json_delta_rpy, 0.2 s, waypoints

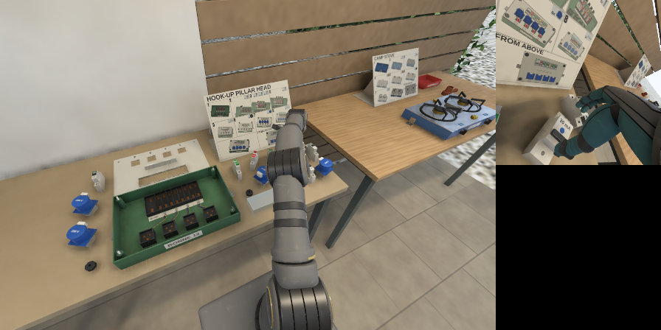R 586 -370 101, 0 0 -100, 63 -78 0, 64, tips 13 1 105, 18 78 105, 3 78 105. Base. Camera 14 123 679, 64 -30 -70, -43 -90 0

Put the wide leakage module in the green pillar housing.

{"arm": {"position": {"x": -2.8, "y": 1.2, "z": -8.4}, "rotation": {"roll": -0.1, "pitch": 0.1, "yaw": 0.8}, "grip": 0.72, "thumb": {"thumb_x": 0.0, "thumb_y": 4.0, "thumb_z": 0.0}, "index": {"index_x": 0.0, "index_y": -4.0, "index_z": 0.0}, "middle": {"middle_x": 0.0, "middle_y": -5.0, "middle_z": 0.0}}, "base": {"forward": -0.1, "left": -0.8, "turn_left": -0.1}}
